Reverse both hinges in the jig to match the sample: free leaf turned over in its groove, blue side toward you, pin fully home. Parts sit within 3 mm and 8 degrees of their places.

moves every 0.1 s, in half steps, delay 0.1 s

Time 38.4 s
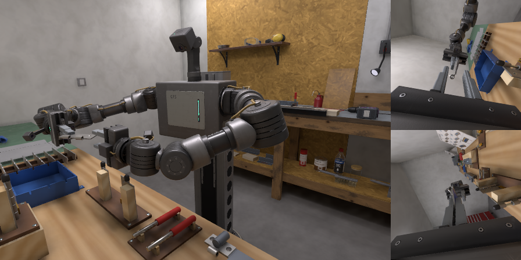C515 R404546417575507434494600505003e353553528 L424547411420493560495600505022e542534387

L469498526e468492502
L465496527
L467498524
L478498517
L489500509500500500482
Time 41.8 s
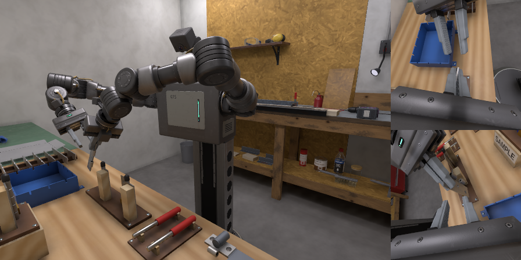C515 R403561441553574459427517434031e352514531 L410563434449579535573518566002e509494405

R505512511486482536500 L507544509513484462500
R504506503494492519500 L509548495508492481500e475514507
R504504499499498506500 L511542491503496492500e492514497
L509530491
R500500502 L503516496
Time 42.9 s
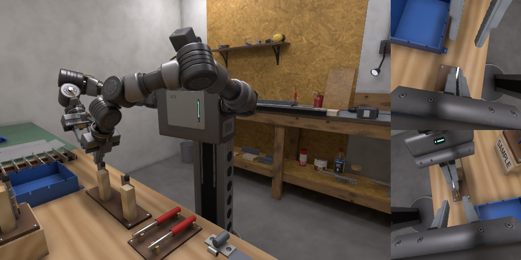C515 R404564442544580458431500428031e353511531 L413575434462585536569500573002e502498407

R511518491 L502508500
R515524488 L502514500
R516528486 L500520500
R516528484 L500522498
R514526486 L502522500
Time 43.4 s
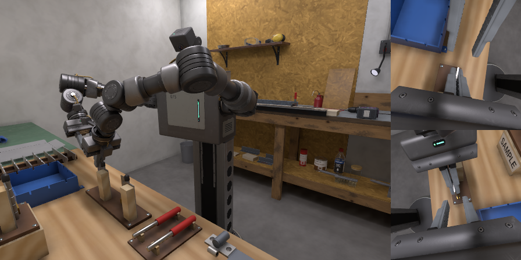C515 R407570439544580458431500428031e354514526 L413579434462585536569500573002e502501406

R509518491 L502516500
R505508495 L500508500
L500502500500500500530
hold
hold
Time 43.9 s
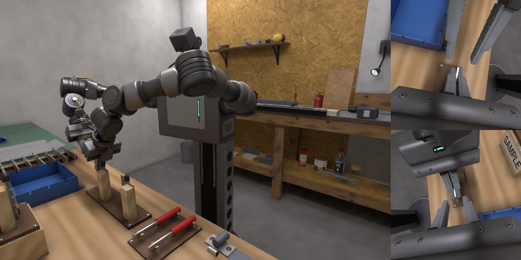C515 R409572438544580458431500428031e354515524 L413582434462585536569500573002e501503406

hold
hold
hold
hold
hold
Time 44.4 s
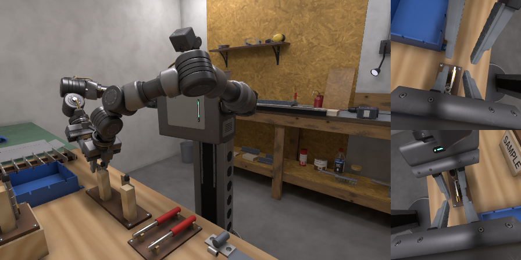C515 R409572438544580458431500428031e354515524 L413582434462585536569500573032e501503406

R504506498500498500496 L505496495
R507512495 L511492491
R513522488 L520484479
R518530484 L527476470500500500494
R522536481 L528472464
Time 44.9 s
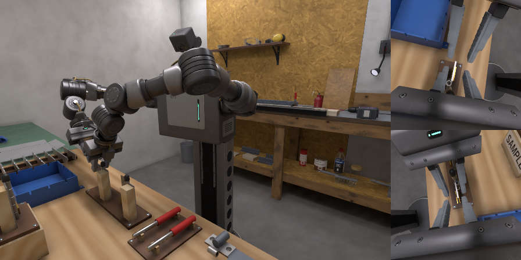C515 R411576435544580459431500427027e355518521 L416579430462585536569500573032e506501404

R520534481 L528474466500500502500
R513524488 L521482477
R507512493500500500474 L512490486500500500482
R504506498 L503496496
L502498500
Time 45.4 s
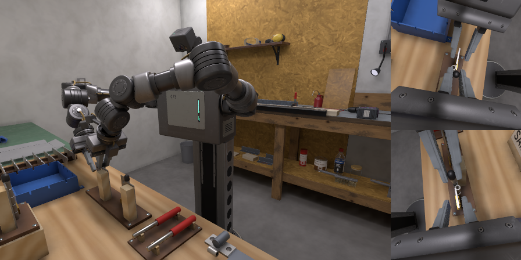C515 R414582432544580459431500427017e356521517 L421575424461585536569500573014e511498402

hold
L502500500500500500494
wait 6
L502500500
hold
hold
L502490500e501488506
L502478500
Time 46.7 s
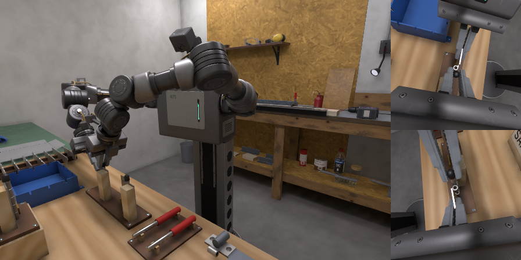C515 R414582432544580459431500427003e356521517 L421575424461585537569500573013e511498402

L502456500
L502438500
L502428500
L502426500
L500438500
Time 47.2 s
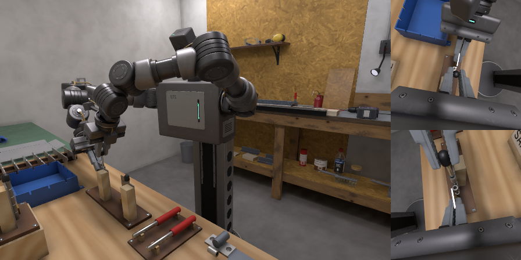C515 R414582432544580459431500427003e356521517 L421561424462585536569500573014e514489405

R502500500 L500458500
R505500495 L500478500
R509500491
R513500488
R513500488
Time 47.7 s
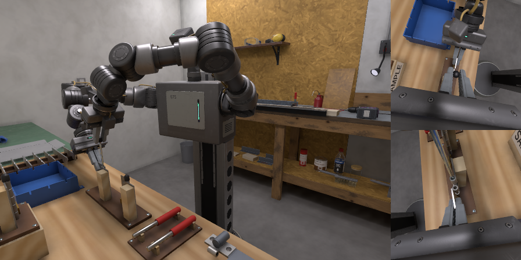C515 R415582431544580459431500427003e357521515 L421553424462585536569500573013e514487407

R509500491 L500502502
R505500495 L500504502
L500512500
R502500500 L500524500e498508496
L500538500e495514493
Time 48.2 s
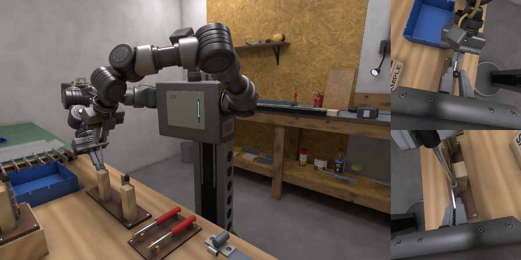C515 R417582430544580459431500427003e358521513 L421555424462585536569500573013e514488406

L500548500e495524489
L500558500e492532485
L500562500e492536485
L502556500e493530489
L502546500e495526491
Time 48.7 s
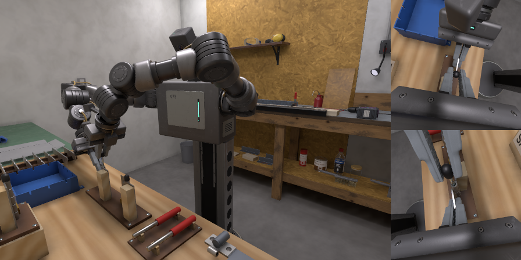C515 R417582430544580459431500427003e358521513 L421569424461585537569500573013e512496403

L502528500e495516495
R500500500500500500526 L502516500500500498518e496508499
L502506500e498502500
hold
hold
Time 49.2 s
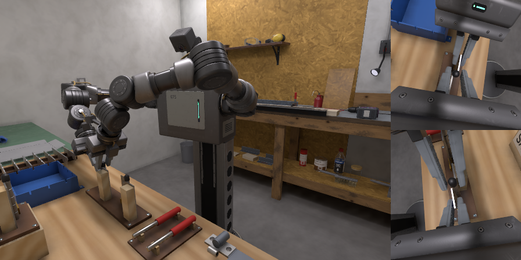C515 R417582430544580459431500427023e358521513 L421575424462585536569500573032e511498402

hold
hold
hold
R497490506500500500517 L506492497500500500513
R489478511 L511480493
R477456523 L518458484
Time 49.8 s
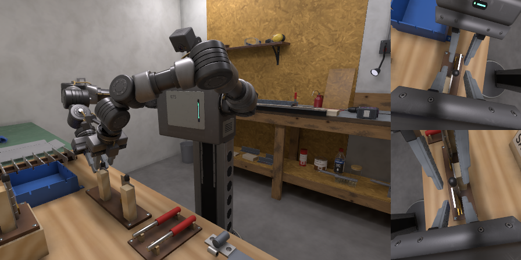C515 R416580431544580459431500427036e357520515 L422573423462585537569500573044e512497402

R468436532 L525438475
R459420541 L534424469
R455414546e490448562 L538418465e545452508
R457420542 L534426467e540456511
R464434535 L529438472e530464510
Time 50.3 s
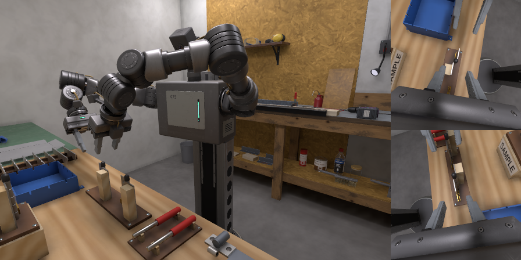C515 R405561441544580458431500427046e354509529 L430555416461585536569500573044e523486403

R475456523 L518458482e519478508
R485476512 L509476489e511488505
R495490505 L503492496e504496501
L502498498e502498500
hold
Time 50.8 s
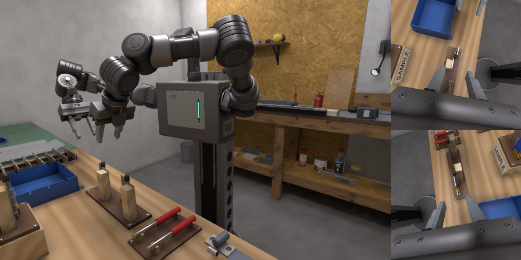C515 R402554444544580459431500427046e354506534 L433548413462585536569500573044e526483404

hold
hold
hold
hold
L498500500
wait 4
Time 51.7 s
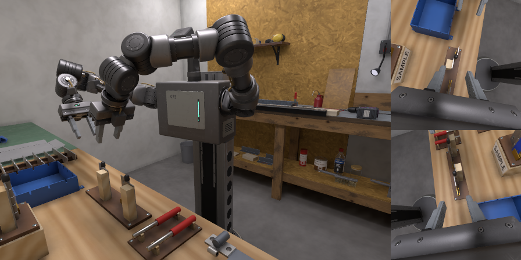C515 R402554444544580459431500427046e354506533 L433549413462585536569500573044e525483404

hold
hold
hold
hold
hold
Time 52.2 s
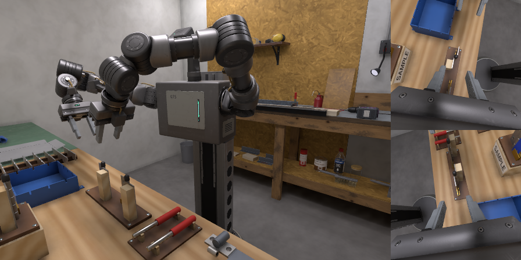C515 R402554444544580459431500427046e354506533 L433549413462585536569500573044e525483404

hold
hold
hold
hold
hold
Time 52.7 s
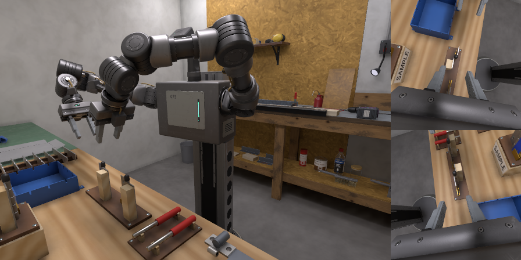C515 R402554444544580459431500427046e354506533 L433549413462585536569500573044e525483404

done
